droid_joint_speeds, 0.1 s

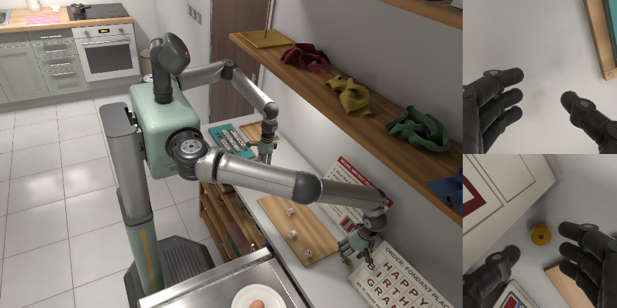R joints 96 47 -130 45 -65 28 -64, 591 -584 81, 1 1 -100, -91 41 -1, 40, tips 0 -30 145, 23 27 146, 0 28 147, -23 28 147. L joints 98 6 -112 86 -69 9 53, 521 -5 98, -1 0 -100, 46 89 0, 39, tips 0 31 145, 23 -25 146, 0 -25 146, -23 -25 146. Torso joints 803. Base. Camera -155 -901 1104, 37 66 -66, 90 -43 6

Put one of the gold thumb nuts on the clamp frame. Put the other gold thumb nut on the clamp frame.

[0.02, 0.01, 0.00, 0.02, -0.02, -0.01, 0.00, 0.68, 0.000, 0.000, 0.000, 0.000, 0.000, 0.000, 0.000, 0.000, 0.000, 0.000, 0.000, 0.000, -0.05, -0.37, 0.04, -0.45, -0.07, 0.13, 0.44, 0.71, 0.000, 0.000, 0.000, 0.000, 0.000, 0.000, 0.000, 0.000, 0.000, 0.000, 0.000, 0.000, -0.008, 0.000, 0.000, 0.00]
